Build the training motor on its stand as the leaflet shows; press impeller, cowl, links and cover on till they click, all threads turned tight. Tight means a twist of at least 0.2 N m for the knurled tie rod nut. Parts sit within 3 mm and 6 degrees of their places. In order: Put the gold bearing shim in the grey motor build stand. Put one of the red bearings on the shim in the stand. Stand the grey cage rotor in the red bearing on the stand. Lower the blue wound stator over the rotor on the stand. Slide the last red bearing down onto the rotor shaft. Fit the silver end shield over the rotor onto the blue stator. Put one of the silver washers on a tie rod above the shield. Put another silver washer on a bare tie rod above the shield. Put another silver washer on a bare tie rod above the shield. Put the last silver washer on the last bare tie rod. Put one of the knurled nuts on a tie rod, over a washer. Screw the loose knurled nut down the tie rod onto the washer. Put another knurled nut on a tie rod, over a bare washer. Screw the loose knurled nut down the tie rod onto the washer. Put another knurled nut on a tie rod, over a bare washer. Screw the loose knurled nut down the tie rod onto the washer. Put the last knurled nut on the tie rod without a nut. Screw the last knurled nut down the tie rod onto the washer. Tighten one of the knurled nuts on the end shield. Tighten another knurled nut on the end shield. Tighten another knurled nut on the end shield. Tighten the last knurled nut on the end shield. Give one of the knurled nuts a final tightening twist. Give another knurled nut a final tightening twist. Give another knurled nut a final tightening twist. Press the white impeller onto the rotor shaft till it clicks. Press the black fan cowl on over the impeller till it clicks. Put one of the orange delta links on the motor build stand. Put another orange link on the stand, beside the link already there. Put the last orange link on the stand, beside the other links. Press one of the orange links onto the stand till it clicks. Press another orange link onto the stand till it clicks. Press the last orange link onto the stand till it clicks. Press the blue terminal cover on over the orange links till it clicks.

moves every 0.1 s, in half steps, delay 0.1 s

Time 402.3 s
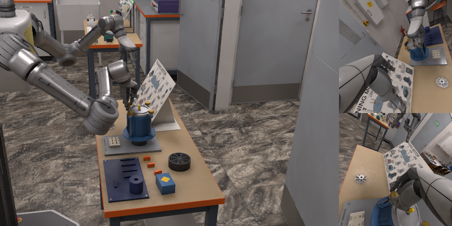C525 R457688674500600500537500593013t516535634i528563635m507566635r489546560e443653563 L451663741499600500422499563070t509508634i516392636m507453580r489457571e362661769

Rt504535484
Rt502520493i497491497m499490496
Rt500502500i500499500m500499500
Rt500499500i500501500m500501500
hold
Rt500500499i500501499m500501499
hold
Rt500497500i500504500m501505500
Rt499495500i499509500m501507500r500498505
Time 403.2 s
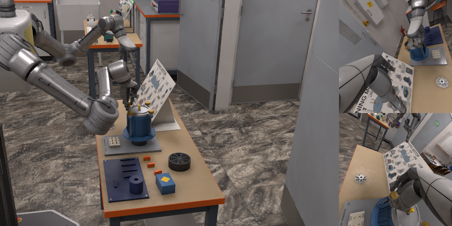C525 R457688674500600500537500593019t516532634i528565635m506569634r489546560e443653563 L451663741499600500422499563072t509510633i516392636m507453580r489457571e362661769

Ri498508501m500506501r500497507
Rt500498501i498504501m500501501r500498508
R498488498i499500500r500500506 L495506493500502500500t501495501i500501500
R499466496t500501500m500498500r500500504 L488524481500508500500t501491501i500504500
R503450488 L478546469500514500500t502489500i500506499
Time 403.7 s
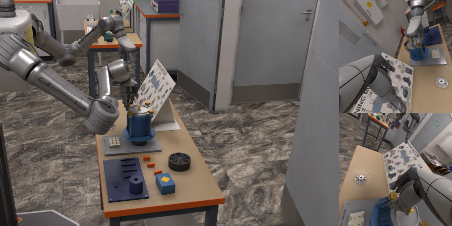C525 R457687674500600500536500593029t515528635i526573635m507574635r489544570e443653563 L450664741499600500423499564067t509507634i516396636m507453580r489457571e362661768

R510450472 L472566459500518500500t502490500i500504499
R517458450500502500500 L467578454500520500500t502490500i500503498
R528468428 L466582450500522500500t502490500i500505499e464542470
R535476413500502500500 L464582447500524500500t502490500i500508500e466540468
R539478406500504500500 L466584450500524500500t502490500i500510500
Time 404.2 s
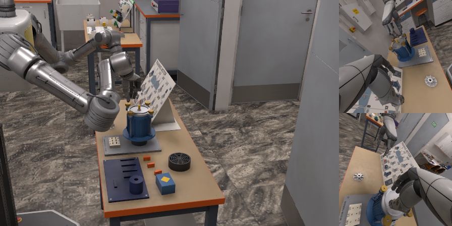C525 R462676662500600501538499593028t515529634i526573635m507573635r489543571e445645554 L443684729500600500436499577045t512490634i516405635m507453580r489457571e353670763

R541478405 L466584450500522500500t501496500i500510500
R541476405500502502500 L465584452500522500500t500498500i500504500
R541476405500504502500 L465582452498524500500t500499500i500504500
R539476404498504500500 L465584452498524498500i500504500e474528470
R539478404 L467582454500520498500t500498500e477528466
